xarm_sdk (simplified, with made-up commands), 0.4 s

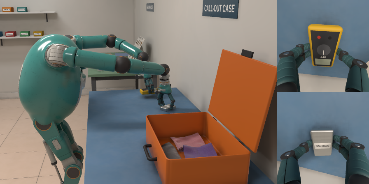R 645 -124 825, 12 8 -99, -55 83 0, 54, tips 0 -37 146, 12 34 147, -12 33 147. L 587 165 854, 17 0 -98, -11 99 -2, 64, tips 0 43 145, 12 -38 147, -12 -38 147. Base. Camera 228 -1871 1419, 13 95 -27, 99 -14 -1
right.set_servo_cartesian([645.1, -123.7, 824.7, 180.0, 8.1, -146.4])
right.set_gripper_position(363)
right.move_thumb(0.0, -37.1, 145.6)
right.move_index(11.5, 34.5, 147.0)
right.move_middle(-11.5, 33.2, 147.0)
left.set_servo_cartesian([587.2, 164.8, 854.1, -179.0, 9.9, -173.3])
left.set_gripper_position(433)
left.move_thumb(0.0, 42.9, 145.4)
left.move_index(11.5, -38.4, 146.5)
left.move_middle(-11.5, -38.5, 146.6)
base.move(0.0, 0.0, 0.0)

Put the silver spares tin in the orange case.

right.set_servo_cartesian([645.1, -123.8, 829.3, 180.0, 8.1, -146.4])
right.set_gripper_position(241)
right.move_thumb(0.0, -19.0, 141.6)
right.move_index(11.5, 21.2, 144.2)
right.move_middle(-11.5, 20.7, 144.4)
left.set_servo_cartesian([587.1, 164.7, 854.6, -179.0, 9.9, -173.3])
left.set_gripper_position(336)
left.move_thumb(0.0, 21.2, 141.5)
left.move_index(11.5, -21.1, 143.6)
left.move_middle(-11.5, -21.7, 143.7)
base.move(0.0, -0.1, 0.0)
